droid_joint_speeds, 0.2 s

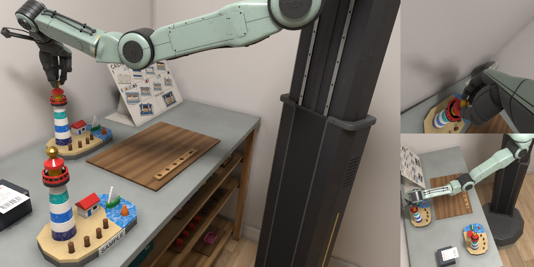R joints 49 63 43 -36 -95 71, 490 -655 274, 1 0 -100, -60 -80 0, 15, tips 18 39 148, 31 73 149, 8 72 149, -13 51 68. Torso joints 702. Base. Camera 692 549 634, -51 -74 -43, -84 54 6

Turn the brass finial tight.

[-0.02, 0.20, -0.43, -0.05, -0.01, 0.45, 1.00, 0.000, 0.000, 0.000, 0.000, 0.000, 0.000, 0.000, 0.000, 0.000, 0.000, 0.000, 0.000, -0.001, 0.000, 0.000, 0.00]
